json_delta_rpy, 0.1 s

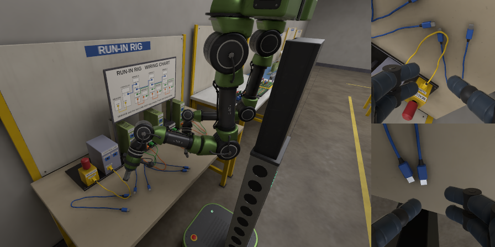R 309 51 113, -11 -5 -99, 43 -90 0, 25, tips 0 -22 146, 12 21 146, -12 21 147. L 344 453 242, 41 -9 -91, -41 87 -27, 30, tips 0 24 145, 12 -23 146, -12 -23 147. Base. Camera -184 799 843, 50 -71 -50, -80 -60 5

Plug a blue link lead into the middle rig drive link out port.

{"left": {"grip": 0.23}, "base": {"forward": -2.6, "left": 10.3, "turn_left": 0.0}}
